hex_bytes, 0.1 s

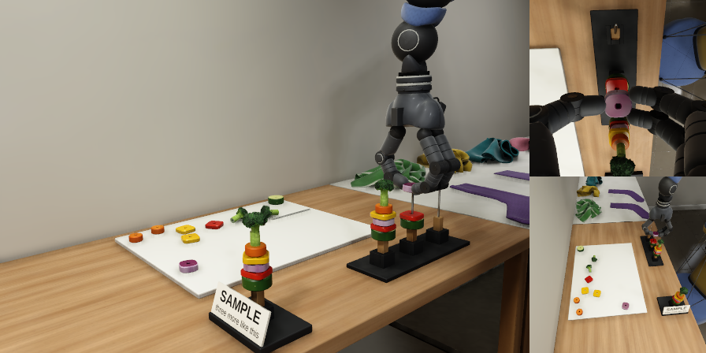R 263 221 847, 1 100 -2, 54 -3 -84, 25, tips 0 -25 157, 15 22 160, -15 23 160. Camera 349, -1 21 98, 100 4 0

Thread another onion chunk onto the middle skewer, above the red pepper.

7FE80185E800800800EEA800800800800800800800800800
